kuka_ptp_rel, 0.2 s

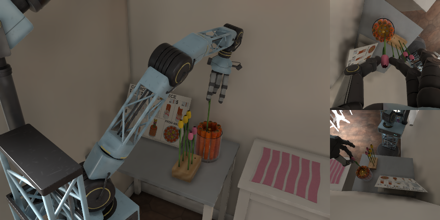R joints 19 35 29 64 -7 91 145, 791 6 1169, -14 15 -98, -74 -67 0, 18, tips 0 -22 176, 30 94 176, 0 19 178, -30 95 176. Torso joints 414. Base. Camera -316 -678 1806, 64 57 -51, 68 -74 2

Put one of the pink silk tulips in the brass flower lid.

PTP_REL {A1 0.43, A2 0.35, A3 0.02, A4 2.99, A5 -0.21, A6 -3.21, A7 -0.08}
GRIP(2.9)
